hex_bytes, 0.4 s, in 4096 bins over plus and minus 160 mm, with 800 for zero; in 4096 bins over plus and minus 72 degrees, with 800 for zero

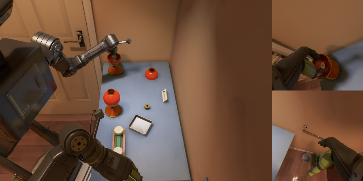R -44 666 241, 0 100 0, 96 0 -29, 96, tips 15 -12 123, 21 106 124, 4 106 125, -13 107 122, -28 104 102. L -141 914 1114, -1 100 1, 21 1 -98, 32, tips 15 -23 125, 24 -70 125, 6 -71 125, -10 -40 66, -21 -39 59. Base. Camera 1054, 1 75 66, 100 -1 0

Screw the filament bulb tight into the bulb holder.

7FE7FA7FD8008008000008008008008008008008008008008008008008008008007F380780D7FC7FBBC2D8180C7AD7D77F47ED7F68017F37EF8018007D98037FB7E7800800800
